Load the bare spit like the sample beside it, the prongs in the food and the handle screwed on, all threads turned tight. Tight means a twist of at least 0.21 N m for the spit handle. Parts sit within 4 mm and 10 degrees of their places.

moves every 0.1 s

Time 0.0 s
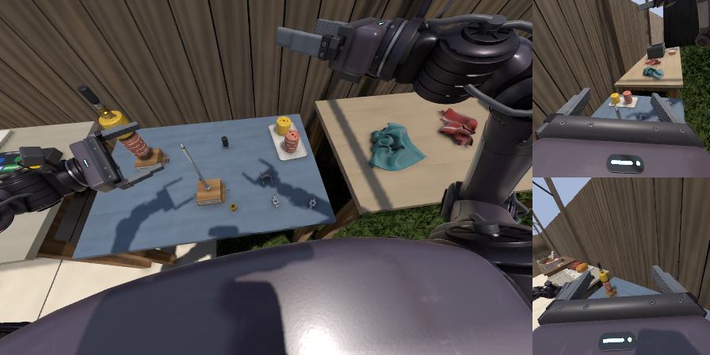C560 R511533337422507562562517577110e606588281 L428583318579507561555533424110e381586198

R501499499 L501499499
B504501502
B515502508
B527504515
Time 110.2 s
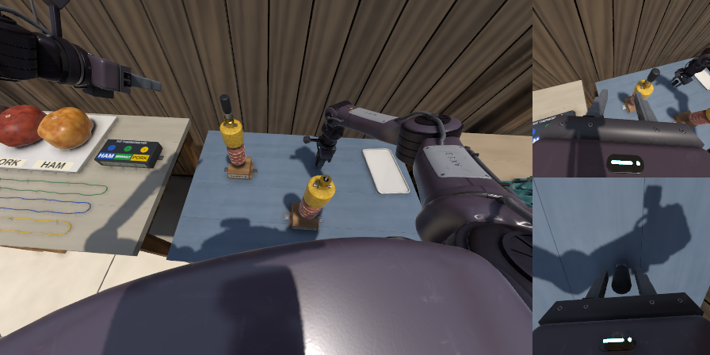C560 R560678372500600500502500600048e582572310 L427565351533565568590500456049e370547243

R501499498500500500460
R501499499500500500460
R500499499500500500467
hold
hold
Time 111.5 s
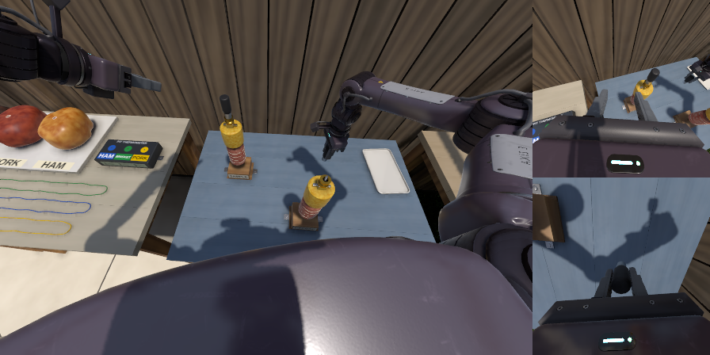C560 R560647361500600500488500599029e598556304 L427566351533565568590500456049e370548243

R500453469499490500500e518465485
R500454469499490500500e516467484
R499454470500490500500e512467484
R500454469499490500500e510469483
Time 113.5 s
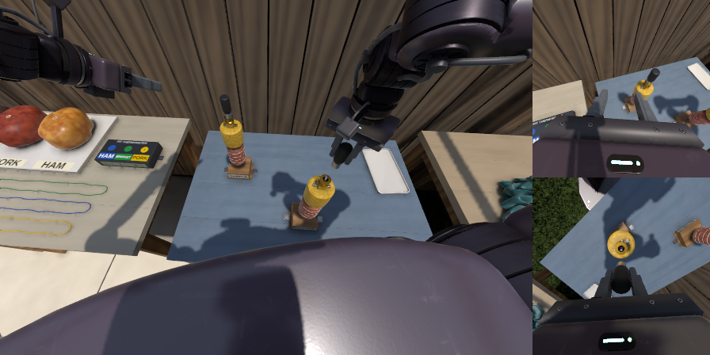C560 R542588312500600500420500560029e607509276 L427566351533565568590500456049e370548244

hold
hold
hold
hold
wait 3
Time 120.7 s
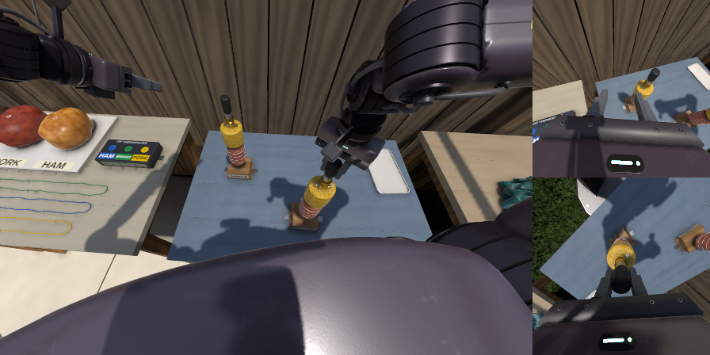C560 R538595306500600500424500565029e607511280 L427566351533565568590500456049e370548244

R501502499500541500500
R501502499500549499500
R501502500500551499500e498500504
R501502500500552500500
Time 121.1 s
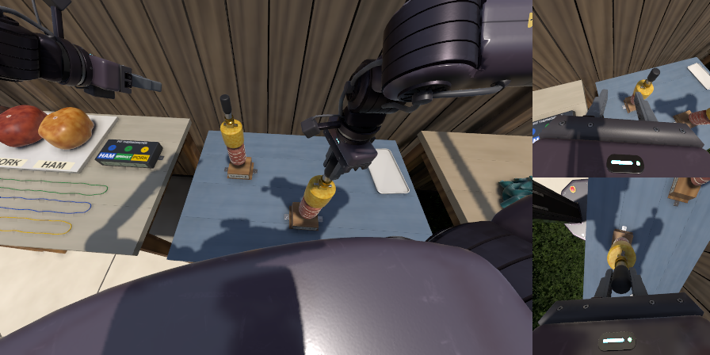C560 R538594307500600499487501599029e607513282 L427566351533565568590500456049e370548244

R501502499500552499500e498499503
R501502499501551499500e497496501
R502502499501551499500
R502502499500552499500e499500502
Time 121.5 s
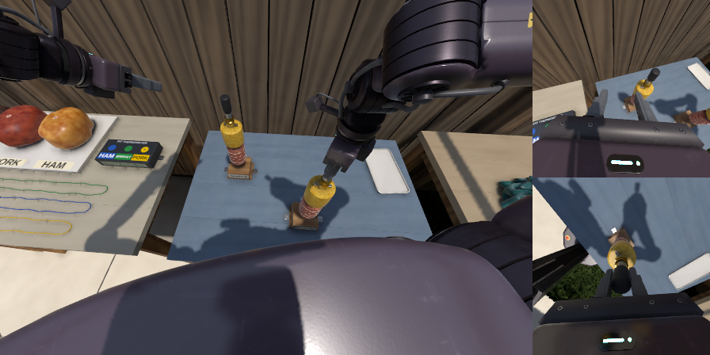C560 R538594307500600500561500580029e607513282 L427566351533565568590500456049e370548244

R502502499500552499500
R502502499500552499500
R502502499500552499500e498500503
R502502499500551499500
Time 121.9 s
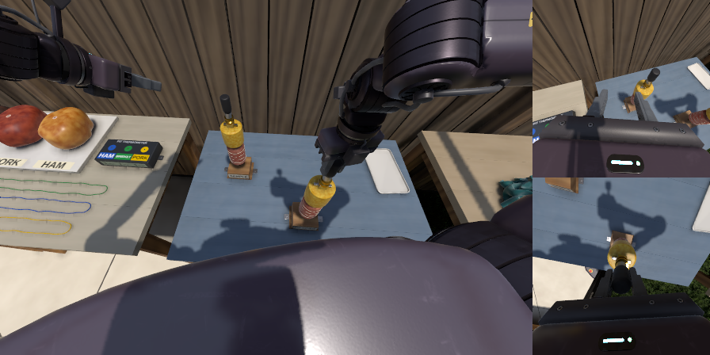C560 R538594307499600499599501514029e607514282 L427566351533565568590500456049e370548244

R502502499500551499500
R502502499500552499500e498500503
R502502498500552499500
R502502498500551499500
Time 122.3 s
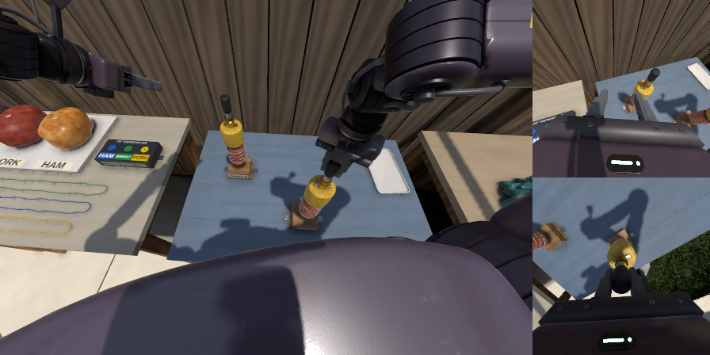C560 R538594307499600500580500440029e608515282 L427565351533565568590500456049e370548244

R502502498500551499500e498500504
R502502498500552499500
R502502498500552499500
R502502498500551499500e497499503
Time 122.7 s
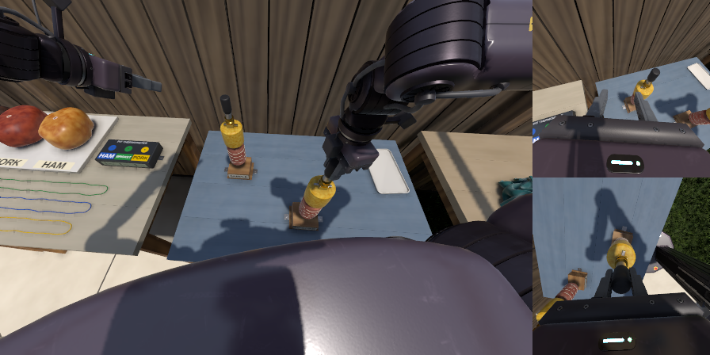C560 R538595307499600500515500401029e608517283 L427566351533565568590500456049e370548244

R502502498500551499500
R502502498500552499500e496495500
R502502498499552499500
R501502498499552499500
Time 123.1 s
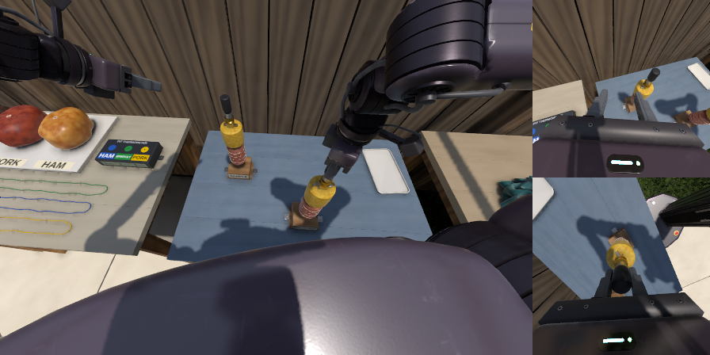C560 R538595307500600500441500419029e608516282 L427566351533565568590500456049e370548244

R501502498499549499513e497499504
R502502499499537499500
R502502498500520499500
R501502498500489499500
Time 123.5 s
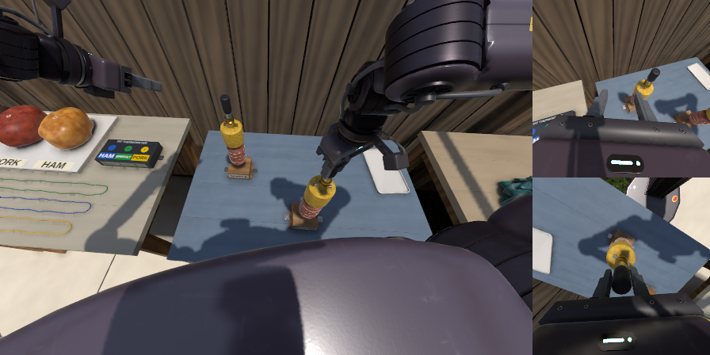C560 R538595306500600500414500449040e608516283 L427566351533565568590500456049e370548244

R501501499499461499500e496496503
R501499500499448500500
R500499499500445500500e498496500
R500500499500445500500
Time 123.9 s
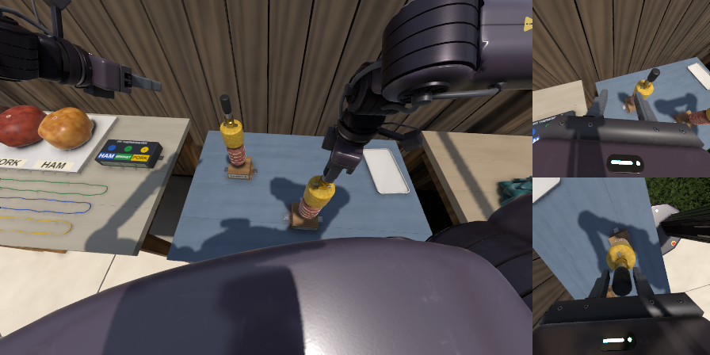C560 R538595306500600500474500403042e607515283 L427566351533565568590500456049e370548244

R501500499500446500500e498496499
R501500499500446500500
R500499499500446500500
R500499499500445501500e498496499
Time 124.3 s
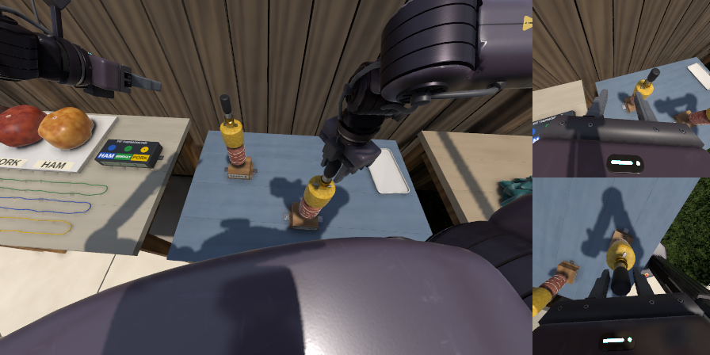C560 R538595307501600499554499416042e607514283 L427566351533565568590500456049e370548244

R500499499500445501500
R501500498500446500500
R501500499500445500500e498497500
R501499499500445500500
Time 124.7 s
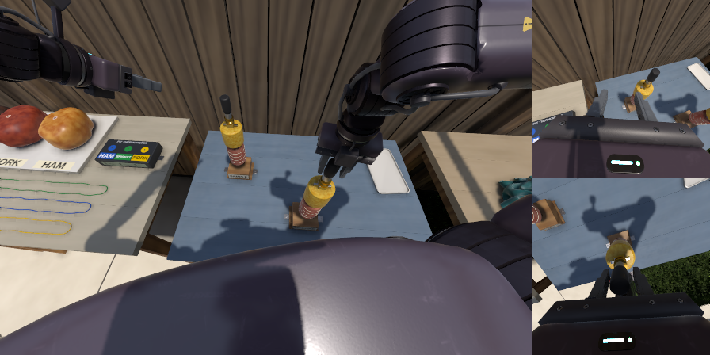C560 R538595307501600500599499484042e607513282 L427566351533565568590500456049e370548244

R500499499500446500500e498496499
R500500499500446500500
R501500499500445501500e499497498
R501499499500445501500
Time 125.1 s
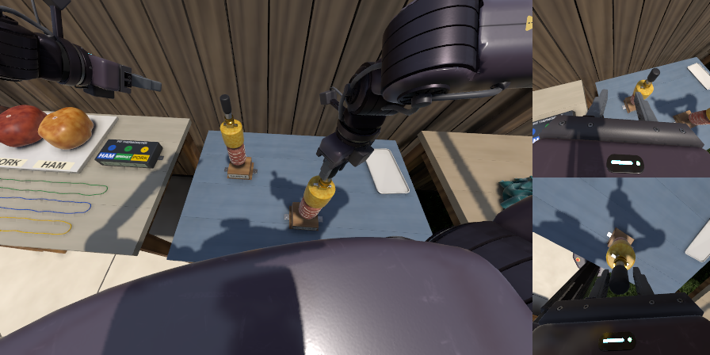C560 R538595307500600500578500562042e606512281 L427566351533565568590500456049e370548244

R501499499500446500500
R500500499500446500500e497496500
R500500499500446500500
R500499498500446500500
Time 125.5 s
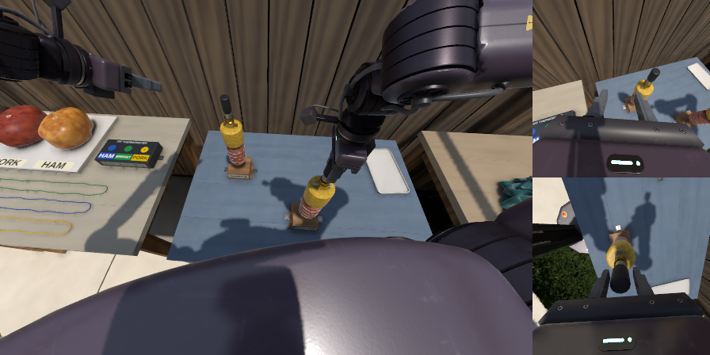C560 R538595307500600500507500600042e606511280 L427566351533565568590500456049e370548244

R501499498500445500500e498496499
R501500499500445500500e500502503
R501500499499446500493
R501500499499446500500
